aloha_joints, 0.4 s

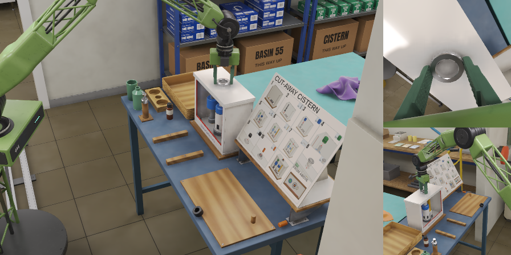R joints -15 43 81 0 56 -79, 943 231 1042, 0 0 -100, 100 6 0, 53. Torso joints 648. Base. Camera 961 -1389 1908, -7 83 -56, 100 9 0
[-0.255, 0.751, 1.410, 0.005, 0.981, -1.380, 0.51, 0.648, 0.000, 0.000, 0.000]

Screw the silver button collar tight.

[-0.255, 0.750, 1.411, 0.004, 0.979, -0.715, 0.46, 0.648, 0.000, 0.000, 0.000]
